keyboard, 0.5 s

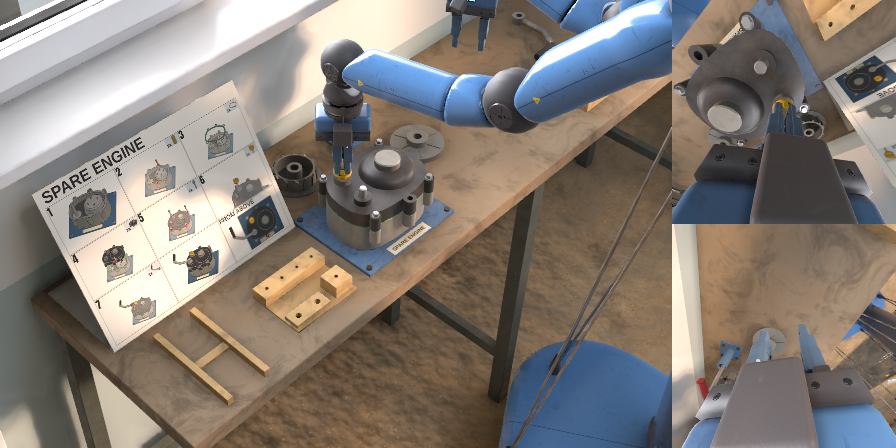R 259 1215 1776, 0 100 0, 97 0 -25, 41. L 8 1261 1457, 0 100 0, -100 0 0, 7. Base. Camera 1402, 0 70 72, 100 0 0

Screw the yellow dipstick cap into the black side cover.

L> a1 w1 e60 x7
